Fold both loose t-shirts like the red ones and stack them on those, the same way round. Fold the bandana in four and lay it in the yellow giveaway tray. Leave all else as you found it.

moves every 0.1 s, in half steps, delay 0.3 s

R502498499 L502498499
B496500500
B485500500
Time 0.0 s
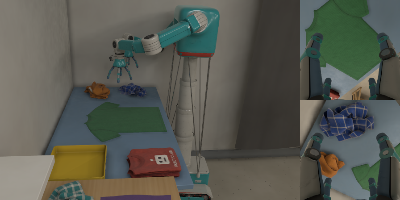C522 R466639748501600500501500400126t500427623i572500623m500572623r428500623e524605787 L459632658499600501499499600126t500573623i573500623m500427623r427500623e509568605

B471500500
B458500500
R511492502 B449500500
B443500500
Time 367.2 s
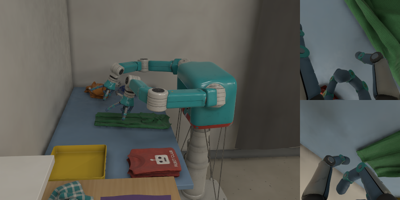C522 R433672667460591495512500401029t500491620i483500579m500533623r402500606e497630728 L472669596475597497488500599043t500523623i599500606m500467623r517500579e517617533

B504500495
B516500481
R500498500 B529499464
R495502504 L495502504 B535498455
B531498461
B518496484
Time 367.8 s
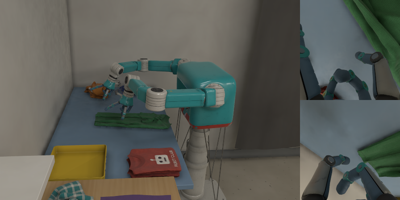C522 R430671671459591496509500400029t500491620i483500579m500533623r402500606e495630731 L467669599474597498491500600043t500523623i599500606m500467623r517500579e506617536

R507492495 L507492495
hold
hold
hold
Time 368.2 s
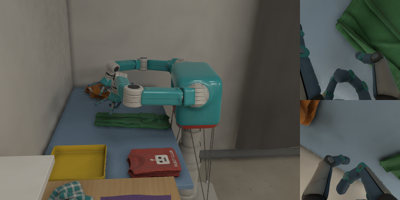C522 R424673685460591500499500400029t500491620i483500579m500533623r402500606e495630737 L453670610475597500501500600043t500523623i599500606m500467623r517500579e490617541

hold
hold
hold
hold
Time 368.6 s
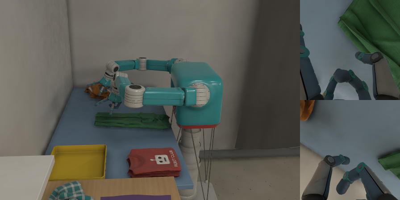C522 R423672683459591500500500400029t500491620i483500579m500533623r402500606e494630736 L453669608475597500500500600043t500523623i599500606m500467623r517500579e491617540

hold
L502506495499500498500 B500500500
L505514492500500494500
L506520489501500491500
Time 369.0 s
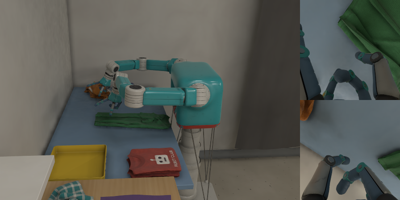C522 R423672683459591500500500400029t500491620i483500579m500533623r402500606e494630736 L453669608475597500500500600043t500523623i599500606m500467623r517500579e491617540

L504522488500500489500
L505524490498500490500
L503524492499500492500
L504526494499502492500
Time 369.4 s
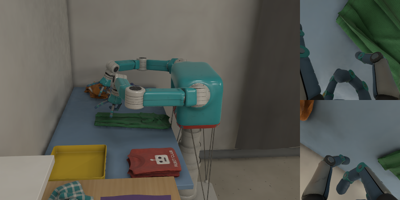C522 R424672683459591500500500400029t500491620i483500579m500533623r402500606e494630736 L454672607479598500500500600043t500523623i599500606m500467623r517500579e491618539

L502526495501502491500
L501524497501502491500
L502524499500502494500
L501522502499502496500
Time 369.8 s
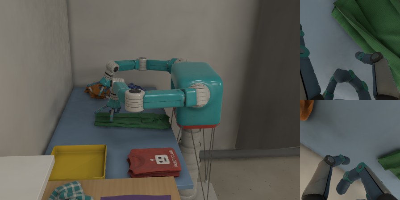C522 R423672683459591500500500400029t500491620i483500579m500533623r402500606e494630736 L455679605486599499501501600043t500523623i599500606m500467623r517500579e491622539

L498522507499502496500
R503498497499504498500 L494522517499504496500
R502498493496508495500 L489520528499508498500
R503498490495510493500 L487514533500508500500
